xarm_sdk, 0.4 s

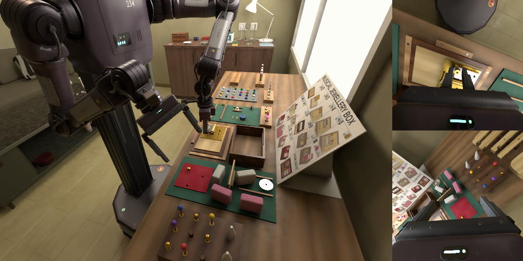R 439 -182 230, 56 7 -82, -36 -88 -32, 110. L 346 133 46, 0 0 -100, -45 89 0, 20. Base. Camera 674 -490 550, -42 69 -59, 87 49 -5
right.set_servo_cartesian([439.1, -182.2, 230.3, -159.0, -28.0, -32.4])
right.set_gripper_position(850)
left.set_servo_cartesian([345.8, 133.2, 46.4, 180.0, 0.0, -153.0])
left.set_gripper_position(153)
base.move(0.0, 0.0, 0.0)

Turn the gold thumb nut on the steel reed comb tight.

right.set_servo_cartesian([439.3, -182.3, 230.2, -159.1, -28.0, -32.4])
left.set_servo_cartesian([345.6, 132.2, 46.7, 179.9, -0.1, -135.6])
base.move(-0.1, 0.0, 0.0)
